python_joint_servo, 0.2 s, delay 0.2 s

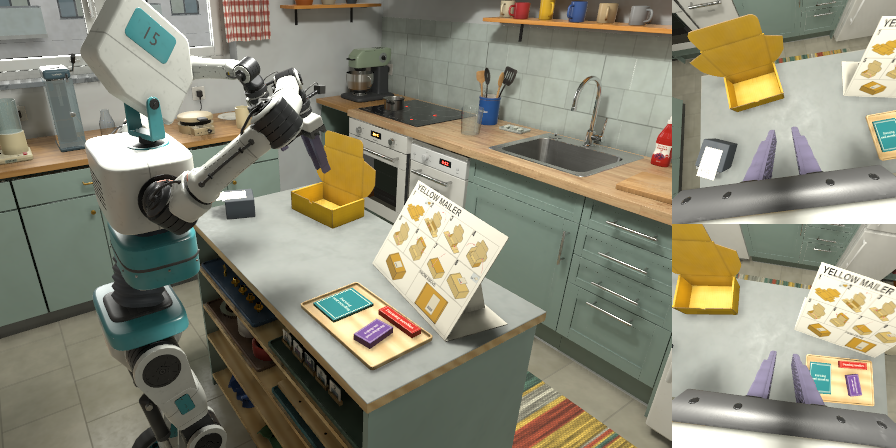R joints 137 31 -109 97 -69 82 61, 501 -130 346, 37 0 -93, 0 -100 0, 28. L joints 137 29 -110 97 -69 81 62, 500 120 346, 38 0 -93, 0 -100 0, 29. Torso joints 397. Base. Camera -203 -1300 808, 49 76 -43, 84 -54 0
right.servo_j([2.385, 0.536, -1.901, 1.692, -1.211, 1.433, 1.067])
right.gripper.move(0.028)
left.servo_j([2.399, 0.505, -1.914, 1.688, -1.201, 1.418, 1.089])
left.gripper.move(0.029)
torso.move(0.397)
base.move(0.000, 0.000, 0.000)

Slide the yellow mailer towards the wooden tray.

left.servo_j([2.336, 0.591, -1.966, 1.692, -1.268, 1.380, 1.032])
